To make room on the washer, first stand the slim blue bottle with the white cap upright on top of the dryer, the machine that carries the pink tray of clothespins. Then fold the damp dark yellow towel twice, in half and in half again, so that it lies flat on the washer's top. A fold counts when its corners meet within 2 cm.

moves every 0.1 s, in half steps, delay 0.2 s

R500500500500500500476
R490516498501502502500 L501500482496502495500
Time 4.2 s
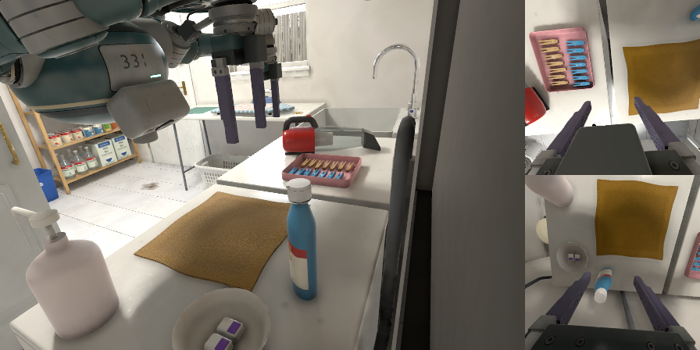C523 R493529367500600500548500588080e450484334 L502542446500600500452500412080e480490496

R473538494504502505500e485512472 L500502456491506489500
R456564489508504508500e475528454 L502502429485510485500
R441582485511506510500 L503502409480514480500
R436590484512508512500 L504502400479514477500
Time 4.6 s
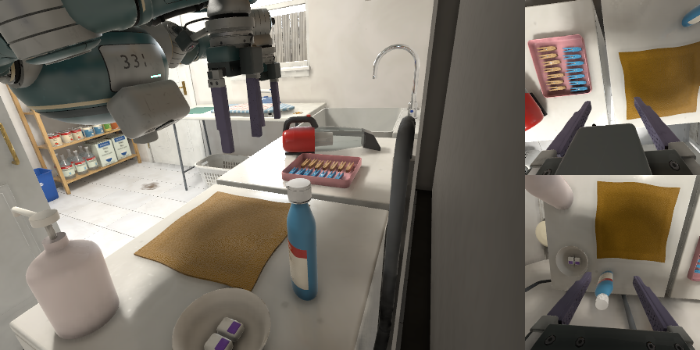C523 R488537366497600502549499587068e447487329 L503542439506600494449498414080e482495494

R434594485510508513500 L504502395478514475500
R433592488510508513500 L502500396476514476500
R432590491512508512500 L502500396476516476500
R428586495513508514500 L502500396477516477500
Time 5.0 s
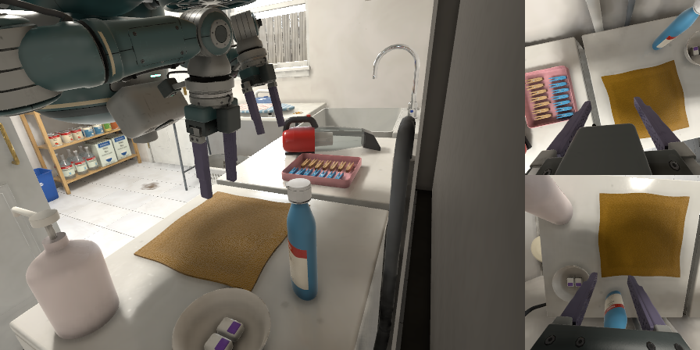C523 R475556363489599510554497584056e439499320 L504543418522595478440495420080e490506482

R424582501513508514500 L502498396479516477500
R418576512514510516500 L501498399478514475500
R411568522515512515500 L501500399476514476500
R407554537516512517500 L501500399476516476500
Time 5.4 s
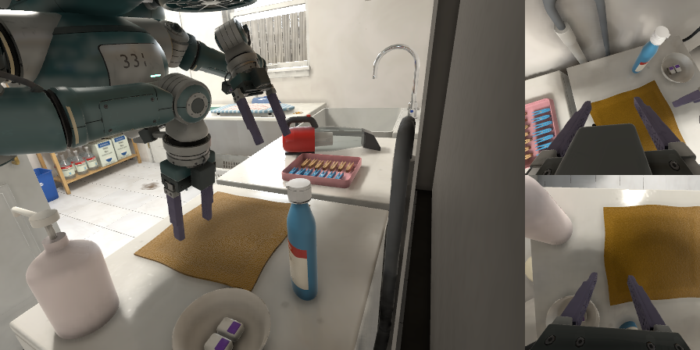C523 R459573363481596521560495580056e428509315 L504542396534586461431495428080e493515469

R406540550516510517500 L501498399478516475500
R409526562516510517500 L501498399478514475500
R405518568517512519500 L500498397476514476500
R415512564514510518500 L501498408480514478500
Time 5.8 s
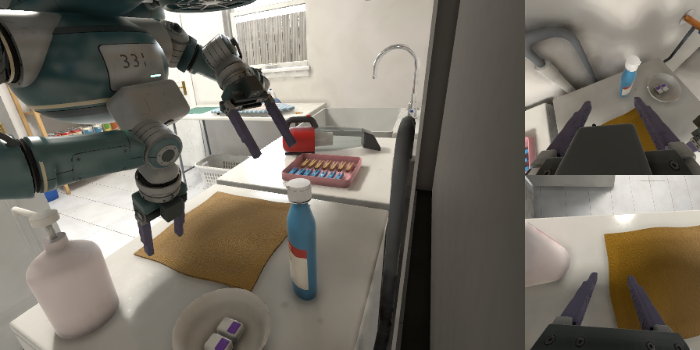C523 R440582372472590533567494574056e419517313 L504542375542572444423497437080e492522457

R429508553513508514500 L501498423483512481500
R454504535509506509500 L502500449487508486500
R479502516 L501502478
hold
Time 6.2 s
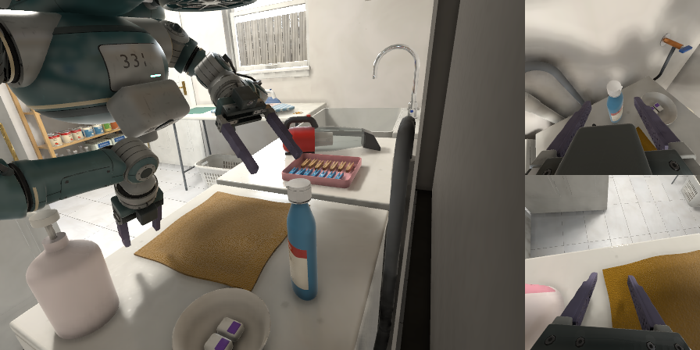C523 R425584383466584543572494569056e413522314 L504541359546558433417500444080e490526449

L503502501
hold
hold
hold
hold
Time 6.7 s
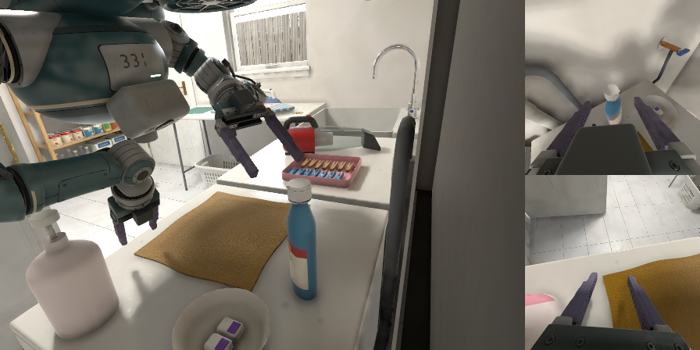C523 R424584384465583543572494569056e413522314 L504542358546557432417500444080e490527449

hold
L513516485
L526530469
L533540457
L534542452500500500494
L533540455
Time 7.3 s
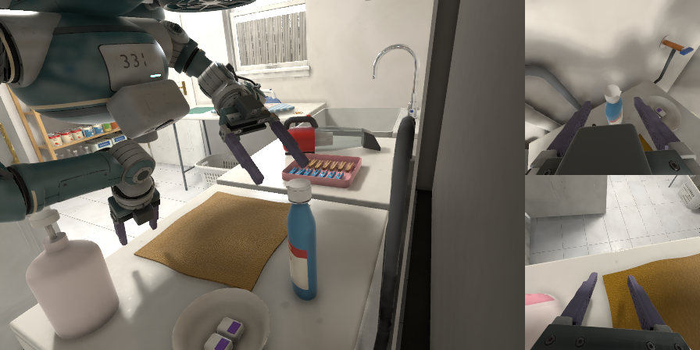C523 R424584384465583543572495569056e413522314 L508546354546557432417500444080e489528447

L529534461
L518522477
L507510490
hold
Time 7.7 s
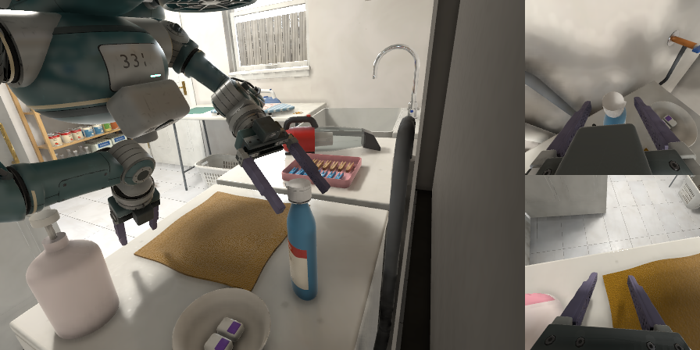C523 R424584384465583543572495569056e413522314 L514553346546557432417500444080e488528441

hold
L500500500500500500494
hold
L500500500500500500494
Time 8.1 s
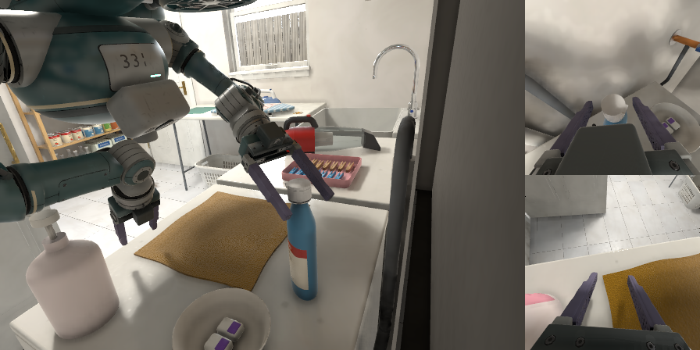C523 R424584384465583543572494569056e413522314 L514554345546557432417500444070e487528441

hold
L500498500500500500494
hold
L500500500500500500494
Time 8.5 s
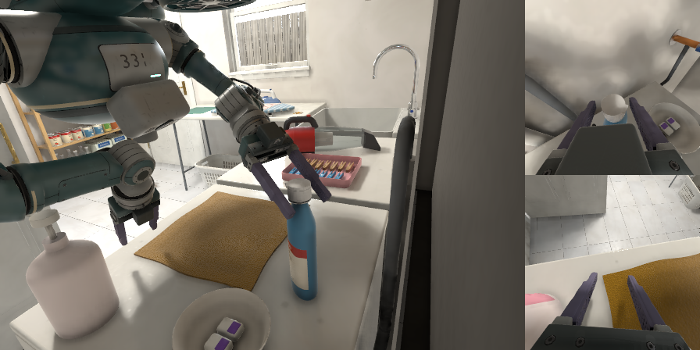C523 R424584384465583543572495569056e413522314 L514554345546557432417500444058e488528441

hold
L500500500500500500494
L500500500
L500500500500500500494
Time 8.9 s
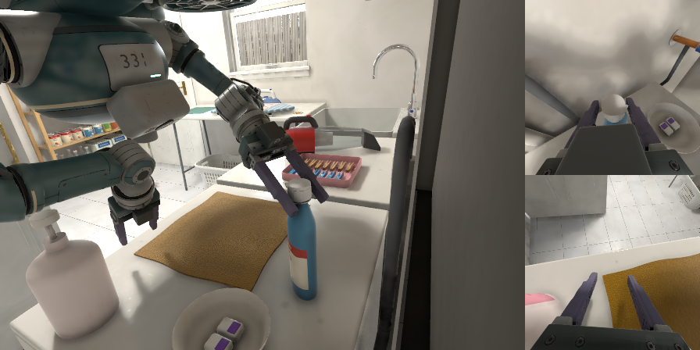C523 R424584384465583543572495569056e413522314 L514554345546557432417500444046e488528441

hold
L500500500500500500494
hold
L500500500500500500494
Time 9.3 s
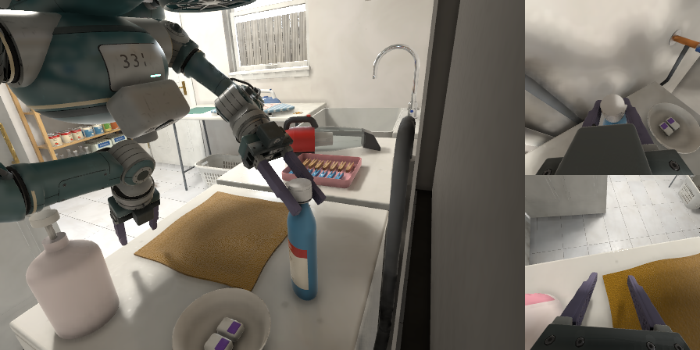C523 R424584384465583543572495569056e413522314 L514554345546557432417500444035e488528441

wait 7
L499500498
hold
hold
hold
L500472500e515484500
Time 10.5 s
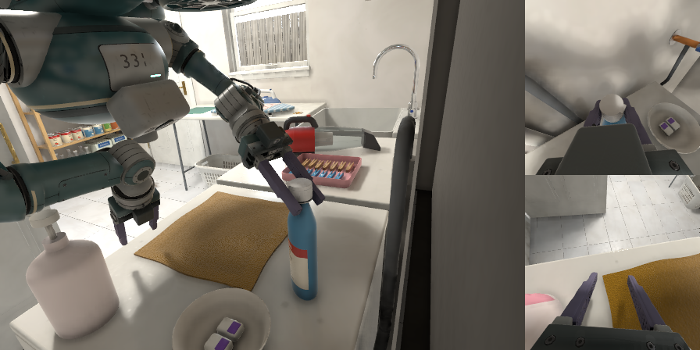C523 R424584384465583543572494569056e413522314 L514554345546557432417501444035e487528440

L504446505
L525434531498492501500
L545444561500482500500
L562466586499476498500
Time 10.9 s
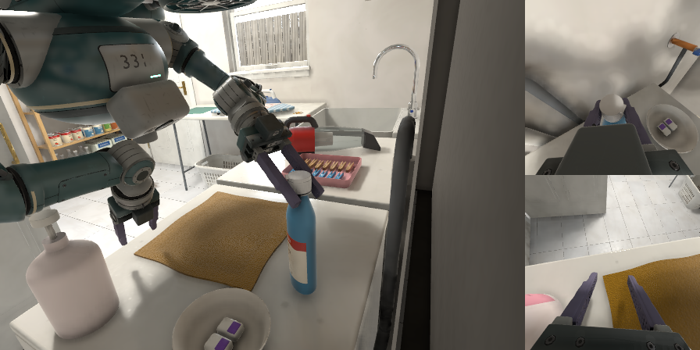C523 R424584384465583543572494569056e413522314 L515547346546558433418500443035e491525441

L571486596499474498500
L572498599499472498500
L572500599500470500500
L572498599500470500500e500484564
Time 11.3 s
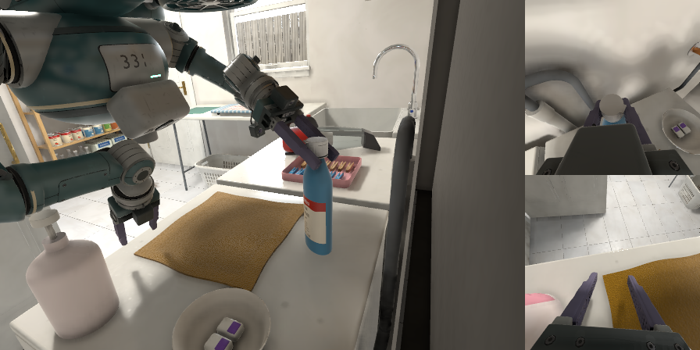C523 R424584384465583543572494569056e413522314 L527542364557558441428500431035e492523454

L571498602500470500500e497478563
L571498602500472500500e494478560
L571500600500472500500e492480552
L571500602502470499500e492480547
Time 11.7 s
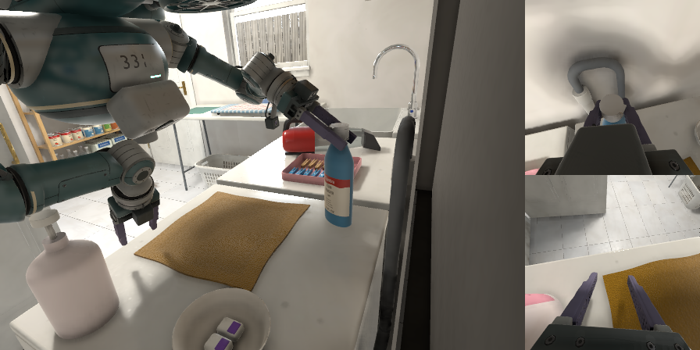C523 R424584384465583543572494569056e413522314 L542542384568557454444499417035e492519467

L569498603502470499500e493478543
L569498603500472500500e491478539
L569498601500472500500e493478534
L568496599499472498500
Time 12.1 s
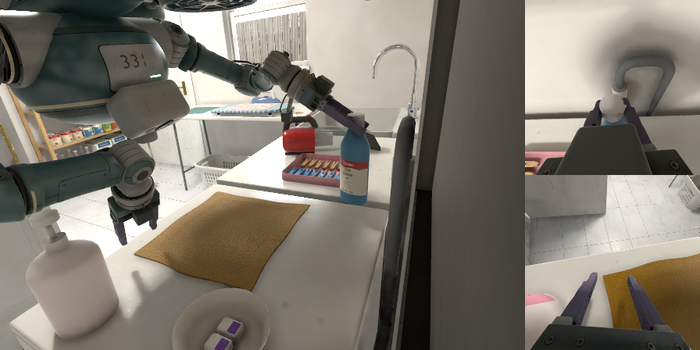C523 R424584384465583543572494569056e413522314 L556542405575558468462500408035e490515476

L569498603501470497500
L568502603502470499500
L563510597501470502500
L544532570500480500500
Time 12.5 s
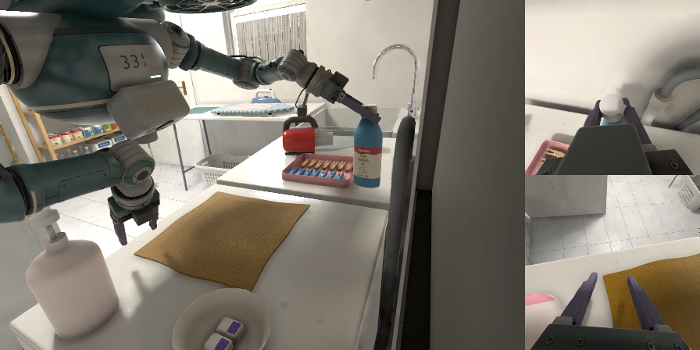C523 R424584384465583543572494569056e413522314 L570542426581557484481500402035e489511481

L526556539500490500500
L508558514
L501544502
L499522498
